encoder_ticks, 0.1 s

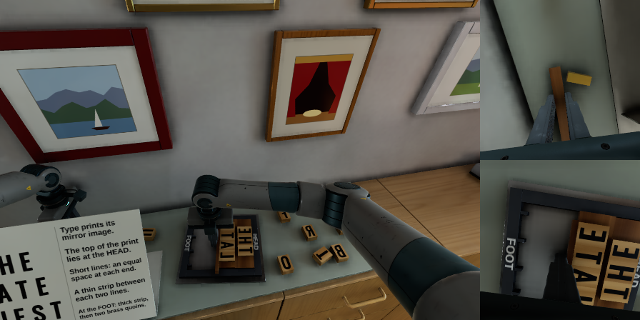R joints 62 18 -81 95 -121 91 85, 596 -20 33, 6 -1 -100, -17 -98 0, 0. L joints 80 44 -104 67 -89 68 -72, 717 425 37, 0 0 -100, -99 10 0, 19. Torso joints 894. Base. Camera 166 -14 717, 77 -16 -62, -20 -98 1
2754,2248,1125,3131,671,3086,3014,0,2962,2551,868,2809,1034,2817,1225,19,894,0,0,2048

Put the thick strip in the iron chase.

2755,2248,1124,3130,672,3090,3014,0,2964,2552,869,2811,1036,2820,1225,11,894,0,0,2048
